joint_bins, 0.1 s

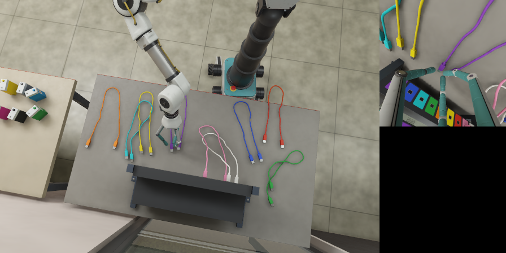R joints 32 71 -69 107 34 -44 -39, 560 -420 44, 48 0 -88, -9 99 -5, 17, tips 0 -29 200, 7 4 200, -7 4 200. Torso joints 543. Base. Camera 713 -332 1218, -20 -1 -98, -3 100 0

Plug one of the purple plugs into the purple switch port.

123 128 129 126 119 135 134 26 128 128 128 128 128 128 128 128 128 128 128 128 128
